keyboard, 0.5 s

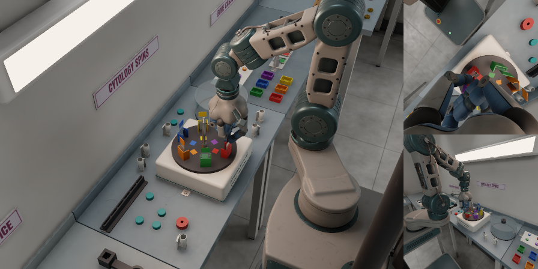R 67 895 914, 4 100 -1, -89 4 45, 0, tips 0 -8 157, -23 0 96, 0 8 156, 16 0 128. Base. Camera 1055, -1 69 72, 100 1 0

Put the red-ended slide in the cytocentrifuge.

> z18 thumb 0 -17 0 middle 0 17 4
